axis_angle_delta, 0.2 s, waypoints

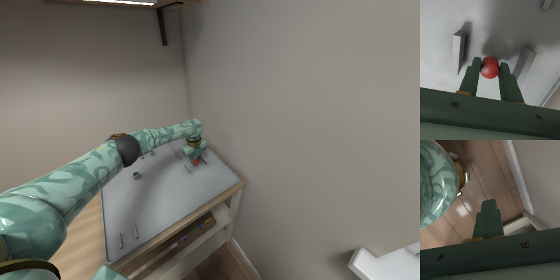R 151 -290 466, 19 -5 -98, 66 -73 17, 0. L 595 275 881, 0 0 -100, 81 -59 0, 27. Base. Head 20 38. Camera 134 30 1425, 74 27 -61, 34 -94 0

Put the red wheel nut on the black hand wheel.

right position: 0.0 0.0 0.0
left position: 0.0 0.0 0.5; rotation: -0.74 0.67 0.05 0.1; gripper: 2.5
base: 0.0 0.0 0.0
